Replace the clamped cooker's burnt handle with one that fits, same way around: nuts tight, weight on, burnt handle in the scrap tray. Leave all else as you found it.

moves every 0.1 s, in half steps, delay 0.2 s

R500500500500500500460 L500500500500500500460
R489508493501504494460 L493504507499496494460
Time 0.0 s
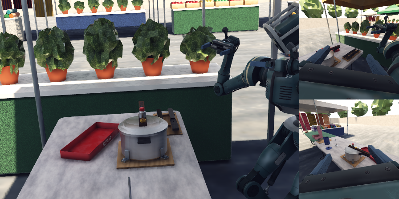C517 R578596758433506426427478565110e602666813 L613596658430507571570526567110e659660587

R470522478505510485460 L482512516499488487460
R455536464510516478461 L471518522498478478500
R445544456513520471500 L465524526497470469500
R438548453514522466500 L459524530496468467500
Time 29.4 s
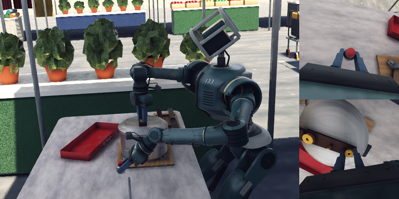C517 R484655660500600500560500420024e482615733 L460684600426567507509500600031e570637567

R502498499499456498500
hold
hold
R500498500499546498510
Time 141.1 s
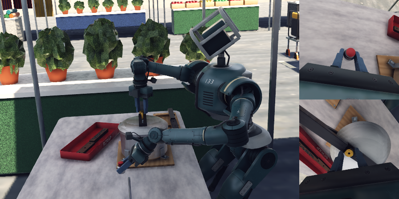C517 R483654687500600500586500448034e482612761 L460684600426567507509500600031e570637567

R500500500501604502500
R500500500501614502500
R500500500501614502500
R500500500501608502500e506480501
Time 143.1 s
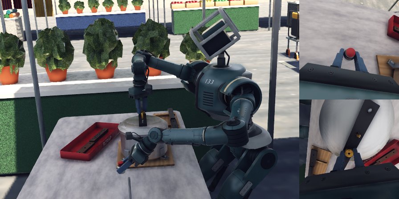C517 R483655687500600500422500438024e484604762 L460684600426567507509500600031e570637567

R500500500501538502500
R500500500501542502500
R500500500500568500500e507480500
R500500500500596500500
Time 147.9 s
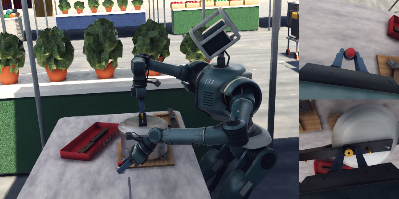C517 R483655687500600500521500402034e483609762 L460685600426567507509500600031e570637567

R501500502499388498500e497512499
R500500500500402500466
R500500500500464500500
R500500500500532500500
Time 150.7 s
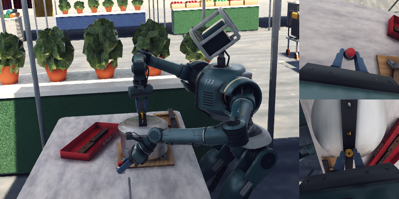C517 R483655688500600500403500477024e485603762 L460684600426567507509500600031e570637567

R499500498501550502500
R499500498501556502500
R499500498500538500500
R499500498500514500500
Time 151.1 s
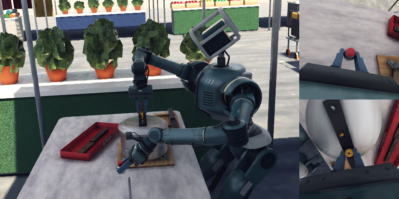C517 R483655688500600500401500511024e486600762 L460684600426567507509500600031e570637567

hold
R499500498500500500500
R499500498500506500500
R499500498500540500500
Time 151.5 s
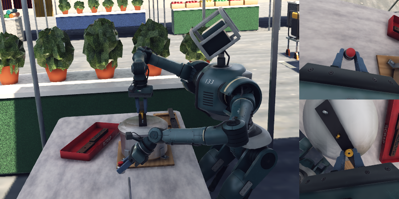C517 R483655688500600500403500522024e486599762 L460684600426567507509500600031e570637567

R499500498501576502500
R499500498501598502500e511476498
R499500498501608502500
R497500499501612502500
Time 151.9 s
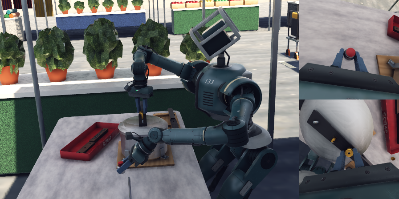C517 R483655688501600500418500557024e487598762 L460684600426567507509500600031e570637567

R498500501502612503500
R498500501502614503500e515468493
R498500501501614502500
R500500500500496500500
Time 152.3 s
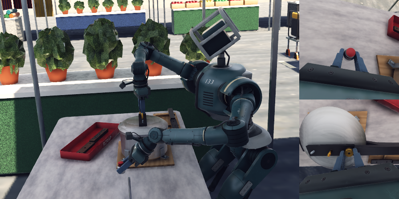C517 R483655687500600500486500599024e489593762 L460684600426567507509500600031e570637567

hold
hold
hold
hold
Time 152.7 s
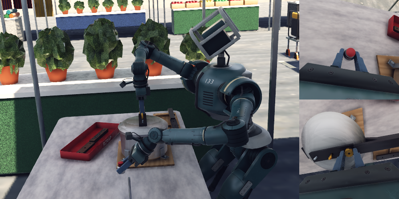C517 R483655687500600500495500600025e490592762 L460685600426567507509500600031e570637567

R500500500500526500500
R500500500503552501500
R500500500503562501500
R500500500500560500500
R501500502500552500500
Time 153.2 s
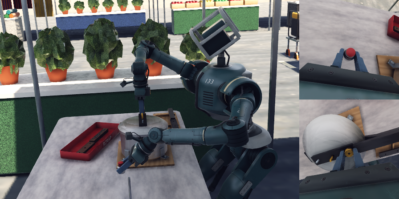C517 R483655687500600500512500599025e490591761 L460684600426567507509500600031e570637567

R500500500500542500500
R500500500500536500500e510486496
R500500500500530500500
R500500500501518502500
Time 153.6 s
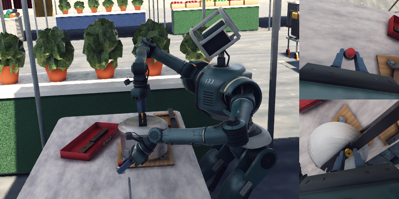C517 R483655687500600500545500590025e491589761 L460685600426567507509500600031e570637567

hold
R500500500500502500500
hold
R500500500500502500519
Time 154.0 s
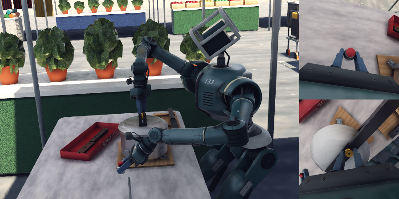C517 R483655687500600500559500581025e493587760 L460684600426567507509500600031e570637567

hold
hold
hold
R501496502
R501476502
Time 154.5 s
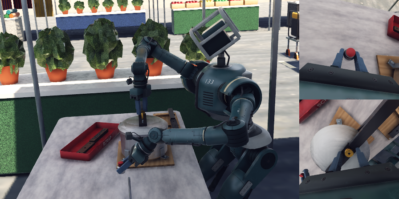C517 R483655687500600500560500580040e493587760 L460684600426567507509500600031e570637567

R497454507500496500500
R485450537500484500500
R471460572500470500500
R460478595499456498500
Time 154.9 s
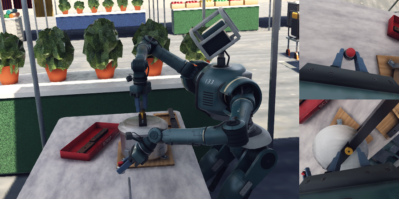C517 R483651688500600500560500580044e494585761 L460684600426567507509500600031e570637567

R456494604502446499500
R457502609502442499500
R457500609500440500500e524540584
R457500609500440500500e528538577
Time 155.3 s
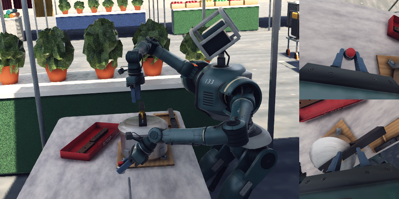C517 R475644706500600500532500595044e496591778 L460684600426567507509500600031e570637567

R455500610500440500500e527542568
R455504610502440499500e528542560
R456510607500440500500e528542553
R457522606500440500500e529540548
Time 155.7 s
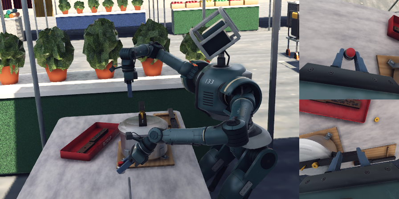C517 R466644730500600500488500599044e502600795 L460684600426567507509500600031e570637567

R460536602500438500500
R462552594500438500500
R465568585500440500500
R470586570501440502500
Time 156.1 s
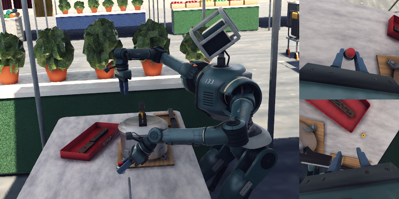C517 R457649753500600499447501584044e508609806 L460685600426567507509500600031e570637567

R479598553501440502500
R485608537500440500500
R491610524500442500500
R496596512500450500500e497512499
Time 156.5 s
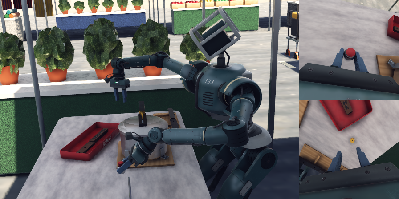C517 R451667769500600500415500553044e512618811 L460684600426567507509500600031e570637567

R499574503500460500500
R500538500498478501500
R500512500
R500500500
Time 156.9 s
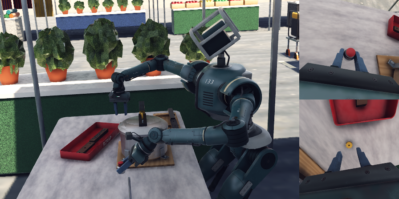C517 R449687772500600500402500519044e511622812 L460685600426567507509500600031e570637567

R500500500500500500500
hold
R500500500500498500496
R500506500500484500500
R499512498500466500500
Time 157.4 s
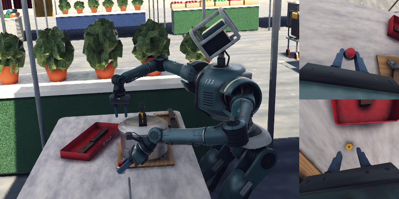C517 R449689772500600500401500516044e512622812 L460684600426567507509500600031e570637567

R499518498500450500500
R502522499500440500500
R502526499500436500500
R500526500500436500500
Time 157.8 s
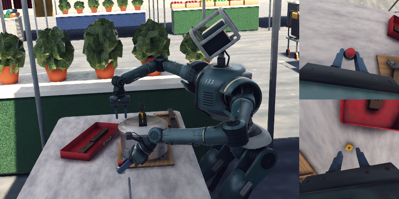C517 R449692772500600500400500493040e511623812 L460684600426567507509500600031e570637567

R500526500499446498500
R500524500499458498500
R500520500498476501500
R500516500
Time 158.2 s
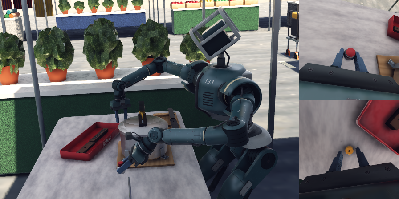C517 R449697772500600500413500450040e510624811 L460684600426567507509500600031e570637567

hold
R500502500
hold
hold
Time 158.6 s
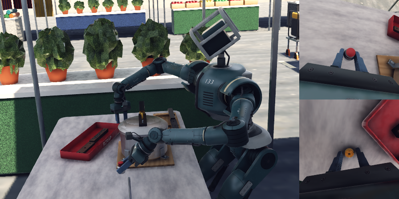C517 R449701772500600500419500441040e510625811 L460684600426567507509500600031e570637567

R500500500500500500460
hold
hold
hold
hold
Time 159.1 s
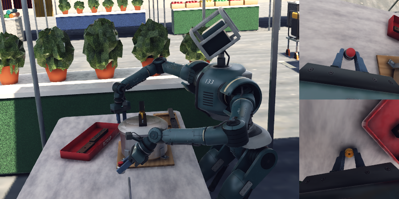C517 R449701772500600500419500441025e510625811 L460684600426567507509500600031e570637567

hold
R500488500
R500468500
R500436500500494500500e507480503
R500406500500482500500e510476505
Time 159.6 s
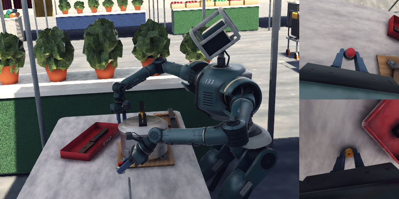C517 R449700772500600500419500441024e510625811 L460685600426567507509500600031e570637567

R501386494500468500500
R504380488502456499500
R507382477501448497500
R511386460499448498500
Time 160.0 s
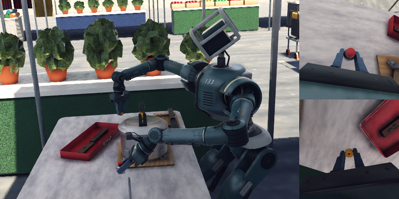C517 R449681771499600500428499431024e512621812 L460685600426567507509500600031e570637567

R517398443500448500500
R524412424500448500500
R529430409499448498500e473454463
R532446398499448498500
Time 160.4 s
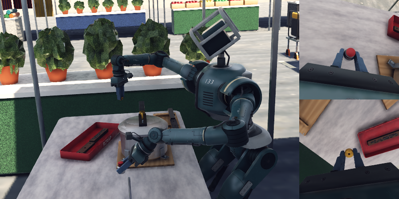C517 R451660765500600500454499411024e510615809 L460685600426567507509500600031e570637567

R535464392500448500500
R536482386500448500500
R536492384499450498500e462468439
R538498385499450498500e465466432
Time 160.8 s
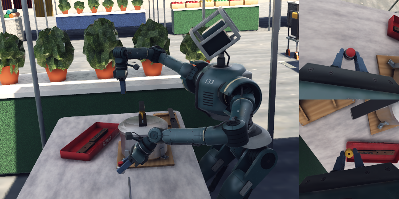C517 R457645745500600500492500400024e503606800 L460684600426567507509500600031e570637567

R538500385497448499500
R536500384497448499500
R536500384500448500500
R536500384500448500500e472482405
